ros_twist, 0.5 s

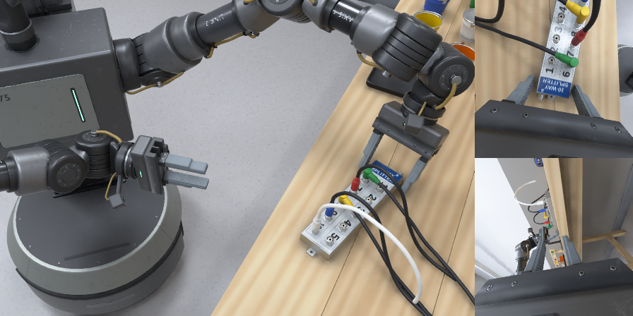R 427 284 811, 51 86 0, 0 0 -100, 34. L 521 605 817, 21 -37 -90, -86 -50 0, 75. Camera 966 197 1497, -62 18 -76, 28 96 0

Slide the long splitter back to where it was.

right_twist: {linear: {x: 0.000, y: 0.000, z: 0.000}, angular: {x: 0.00, y: 0.00, z: 0.00}}
right_gripper: {position: 0.034}
left_twist: {linear: {x: -0.009, y: 0.010, z: 0.025}, angular: {x: 0.00, y: 0.00, z: 0.00}}
left_gripper: {position: 0.075}
